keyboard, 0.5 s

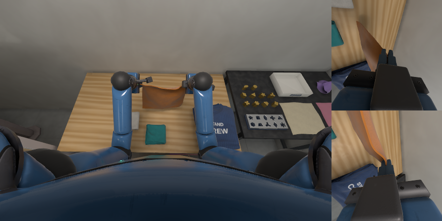R 116 576 452, -11 82 56, 1 -56 83, 3. L -147 568 454, 10 81 58, 4 -59 81, 7. Base. Head 0 63. Camera 1742, 0 89 46, 100 0 0

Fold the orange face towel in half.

R> d1 r4 w1 i1 e1 l1 x3 L> f3 s1 k1 q1 l1
